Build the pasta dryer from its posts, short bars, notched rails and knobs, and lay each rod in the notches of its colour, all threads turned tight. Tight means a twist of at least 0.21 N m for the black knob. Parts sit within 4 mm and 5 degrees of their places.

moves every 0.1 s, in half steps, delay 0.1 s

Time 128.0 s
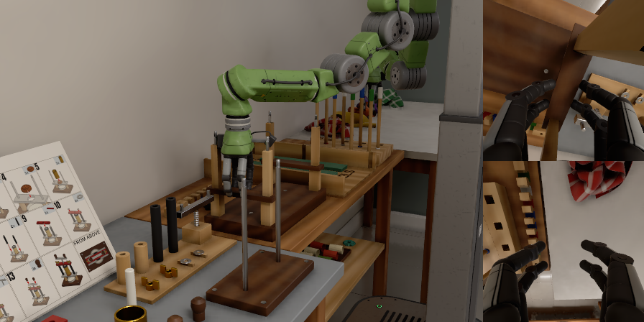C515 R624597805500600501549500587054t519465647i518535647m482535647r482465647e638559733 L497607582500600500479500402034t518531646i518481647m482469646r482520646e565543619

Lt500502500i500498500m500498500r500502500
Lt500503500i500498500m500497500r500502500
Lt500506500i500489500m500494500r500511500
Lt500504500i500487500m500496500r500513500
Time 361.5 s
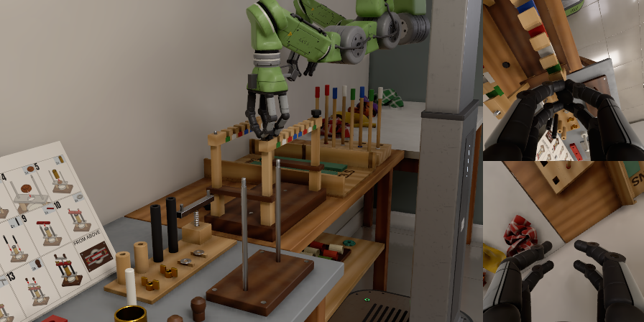C515 R558565816497600498411497455033t518475647i518525647m482524646r482475647e608524761 L514569571500600501552501415000t519508645i518496644m482495645r482506645e565525625

L502498499498614501500t499498499i500503498m500504498r500495498e501500502
L503498500500614503500i500503499m500504498r500495498e501502502
L503500500501614502500t499499499i500502499m500503498r500496498e501502502
L503500500500614500500t499499500m500503499r500497499e500500500
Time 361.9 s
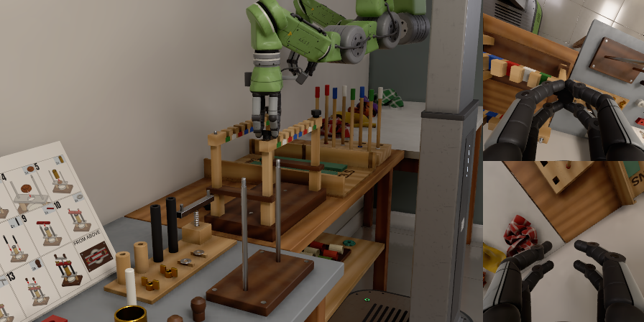C515 R558565816497600498411497455033t518475646i518525647m482524646r482475647e608524761 L514569571500600501472501404000t519508645i518495645m482494645r482507645e565525625

L503500500498614501500e501500502
L503500500500614503500t499497499i500504498m500505498r500494497e501502502
L503500500501614502500e501502502
L503500500500614500500t499498499i500503499m500504498r500495498e500500500
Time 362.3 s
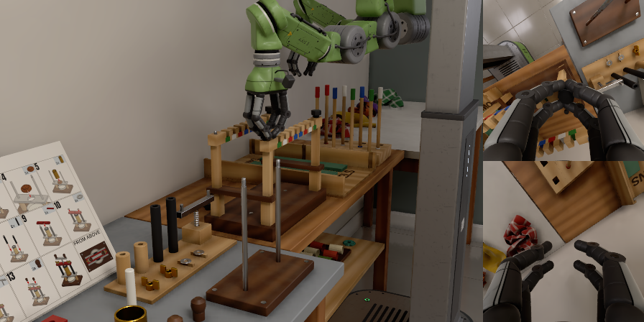C515 R558565816497600498411497455033t518475646i518525647m482524646r482475647e608524761 L514569571500600501410500456000t519509646i518495645m482494645r482507646e565525625

L504500502498614501500i500502499e501502502
L502500503500614503500e502502503
L502500503501614502500e500498500
L503500500500606500500i500503499
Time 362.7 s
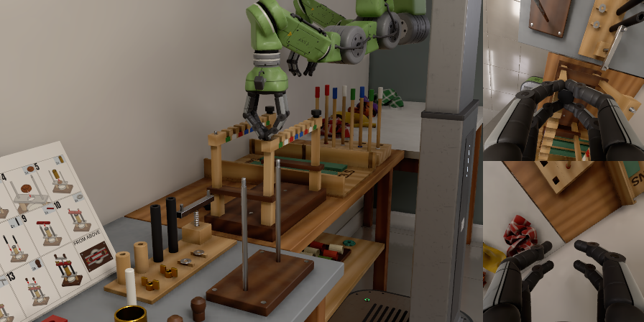C515 R558565816497600498411497455033t518475646i518525647m482524646r482475647e608524761 L514569571500600501407500536000t519509645i518495645m482494645r482507645e565525625

L504500499500568500500t499497499e500496500
L504498499500526500500
hold
L503500500
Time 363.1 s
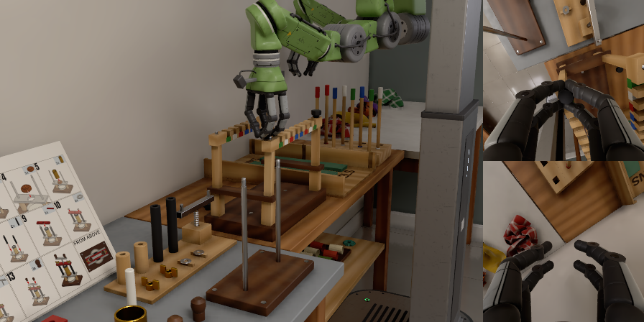C515 R558565816497600498411497455033t518475646i518525647m482524646r482475647e608524761 L514569571500600501437499577000t520508645i518495645m482494645r482507645e565524625

Lt499498499
Lt499501500i500499500m500499499r500500499
L504500499t499508501i500491501m500491501r500507501
L504500499500494500500t499511501i500485502m500486501r500513501
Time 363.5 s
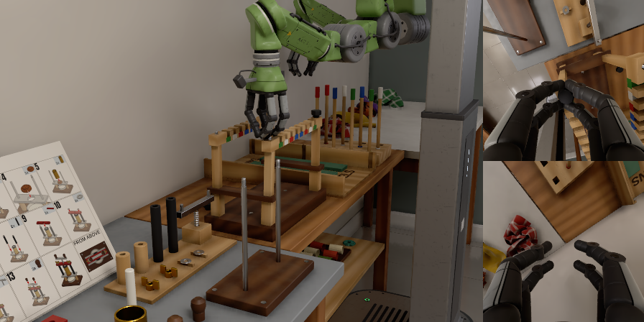C515 R558565816497600498411497455033t518475647i518525647m482524646r482475647e608524761 L514569571500600501436500577000t520509645i518495645m482494645r482507645e565524625

L503500500500480500500t499510501r500513501
L503498500500446500500t499508501r500512501
L501498502500412500500r500509501
L500500500500396500500t498503500r500507501
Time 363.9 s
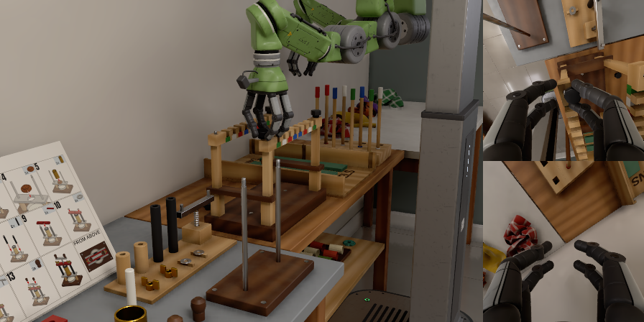C515 R558565816497600498411497455033t518475646i518525647m482524646r482475647e608524761 L514569571500600501423500564024t519521646i518481647m482481646r482518646e565525625

L502500499500392500500t498501500r500505501
L502500499500390500500i500501499m500501500r500502500e499506498
L502500499502390499500t499495499i500506498m500506499r500494499
Re500502500 L502500499502392499500t499491498i500512496m500512497r500487497e500496500
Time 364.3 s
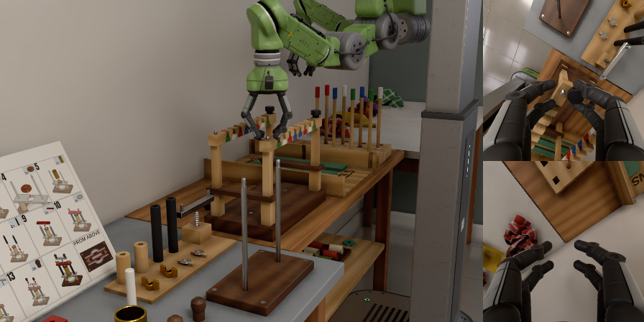C515 R558565816497600498411497455033t518475647i518525647m482524646r482475647e608524761 L514569571500600501400500491026t519523646i518480647m482480646r482523646e564529624

L502500499500392497500t500489496i500515494m500515494r500484495e500498500
L503500500500392497500t499493498i500507497m500508497r500489497e500498500
L503498500499390498500t499499500i500499501m500499500r500498500e500500500
L503498500500390500500t499503502i500493503m500493503r500505503e500500500
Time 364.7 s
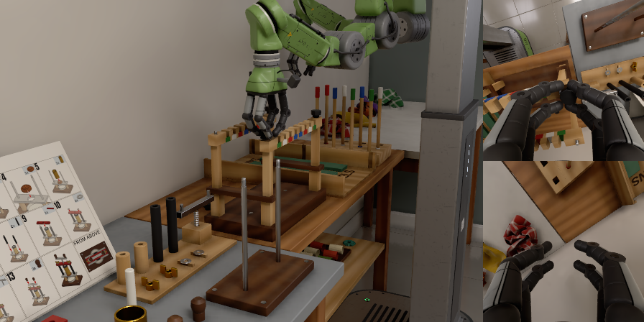C515 R558565816497600498411497455033t518475647i518525647m482524646r482475647e608524761 L514570571500600501436501423003t519512643i518494642m482493642r482508642e564528624

L503498500500392500500t499504502i500492503m500493503r500507503e499502498
L503500500500392500500t499503501i500494502m500494502r500507502e499500498
L503500500500390497500t499502500i500495501m500495501r500506501e499498498
L503500500502390499500t499502500m500496501r500505501e499500498
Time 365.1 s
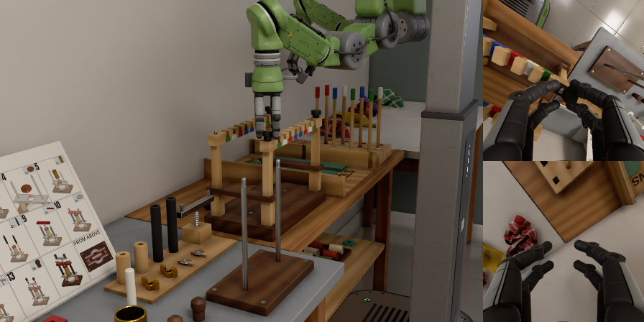C515 R558565816497600498411497455033t518475646i518525647m482524646r482475647e607524761 L514569571500600501511501401015t519517646i518486645m482486645r482513645e564529624

L502498499500390500500i500497501e499502498
L503498500500392500500m500498501r500503501e499500498
L503500500500390497500r500503501e499498498
L503500500502390499500t499500500i500499500e499500498
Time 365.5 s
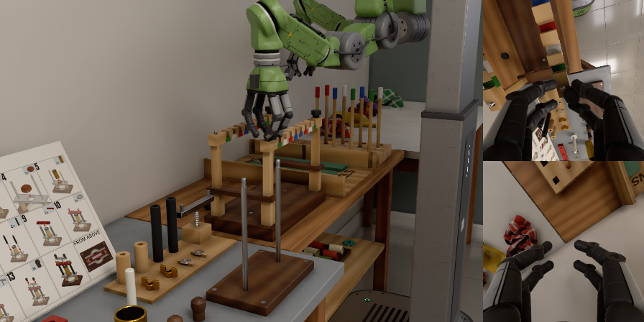C515 R558565816497600498411497455033t518475646i518525647m482524646r482475647e607524761 L514569571500600501578501438021t519520646i518482646m482482646r482516645e564529624

L501500502500390500500t499496500i500503500m500503500r500499501e499502498
L501500502500392500500t499492498i500509497m500509497r500493498e500502500
L503500500500390500500t499487496i500519494m500518494r500485495e500498500
L503500500500390500500t499482492i500526488m500525488r500477489e500498500
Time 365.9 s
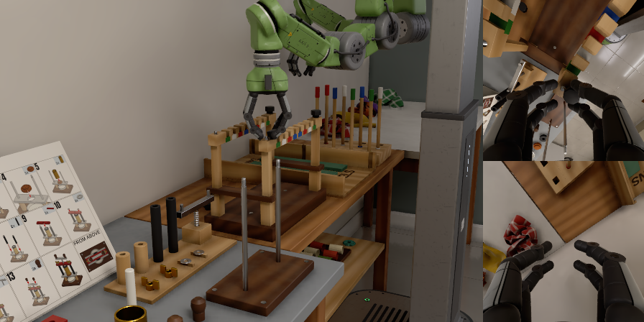C515 R558565816497600498411497455033t518475646i518525647m482524646r482475647e607524761 L514569571500600501599500513016t519517646i518485645m482485646r482514645e564529624

L500498500500398500500t499480490i500526486m500525486r500475487
Re500502500 L500498500500436500500t499480489i500526484m500526484r500474484e499500498
Lt499479489m500526483r500473483
L499498498500500500500i500525484
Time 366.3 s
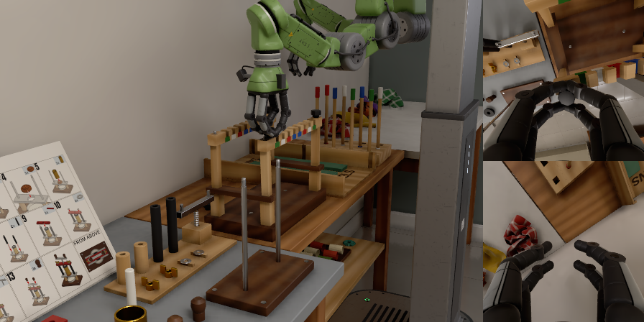C515 R558565816497600498411496455033t518475647i518525647m482524646r482475647e607524761 L514570571500600501569499572000t519509643i518498641m482496642r482507642e564529625

L500500497500514500500m500526483r500472483
L500500497500552500500t499504503i500493505m500493505r500506504
L499500498500592503500t499501503i500496505m500496505r500503504
L500500500500612503500m500492504
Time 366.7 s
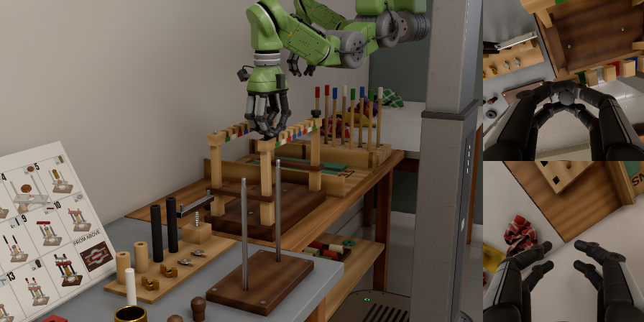C515 R558565816497600498411496455033t518475646i518525647m482524646r482475647e607524762 L514570571501600501579499562000t519509645i518498642m482496643r482507643e564528625

L503500500500614503500t499496501i500501502r500499502
L503500500500614500500t499495500r500497501e499498498
L503500500500614500500t499494500r500496501
L502500499500614500500t499497499i500505498m500504499r500497499e500500500
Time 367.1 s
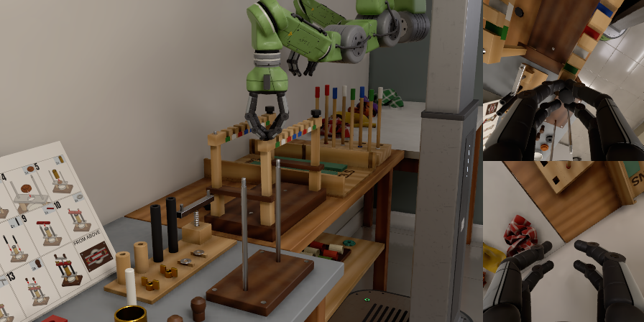C515 R558565816497600498411496455033t518475646i518525647m482524646r482475647e607525761 L514569571500600501599500485000t519508647i518494647m482489647r482508646e565525625

L502502499501614502500t499486493i500521489m500520491r500482491e500500500
L502502499500614503500t499476486i500533478m500533481r500470480e500504500
L502500499500614503500t499472482i500539471m500535476r500465475e500502500
L503500500498614501500e500500500
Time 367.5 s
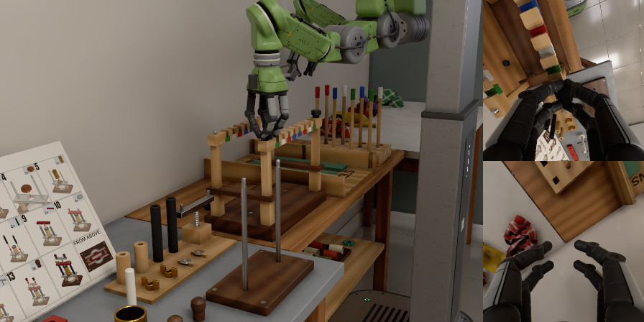C515 R558565816497600498411497455033t518475646i518525647m482524646r482475647e607525762 L514570571500600501555501417000t520505647i518495647m482494645r482505645e565525625

L503500500500614500500e500498500
L501500502500614500500e500500500
L501500502501614502500e500502500
L504500502500614503500e501502502
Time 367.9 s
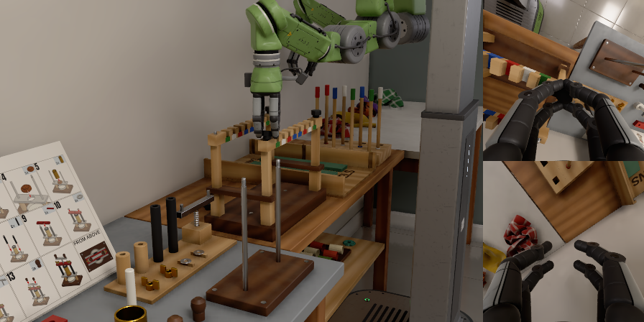C515 R558565816497600498411497455033t518475647i518525647m482524646r482475647e607525762 L514570571500600501476501403000t520504646i518495647m482495645r482504645e565525625

L504500502500614503500e501502502
L504500502498614501500e500502500
L502500503500614500500e500502500
L504500505500614500500e500500500
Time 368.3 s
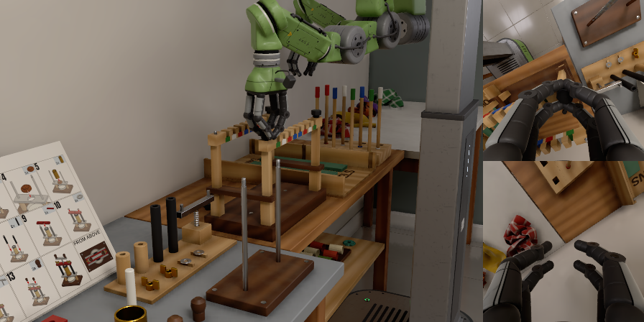C515 R558565816497600498411497455033t518475646i518525647m482524646r482475647e607525762 L514569571500600501412500452000t520504646i518495647m482495645r482505645e565525625

L504502505501614502500e501500502
L505502506501616502500e501502502
L507502505501606502500e501502502
L507502505500568500500e501502502
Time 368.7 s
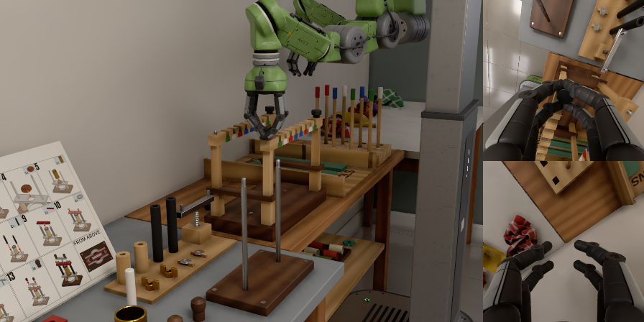C515 R558565816497600498411497455033t518475647i518525647m482524646r482475647e607525762 L513569570500600501403500523000t520504646i518495647m482495645r482505645e565525625

L505502506500526500500e500502500
Le500502500
hold
L505502503503506500500
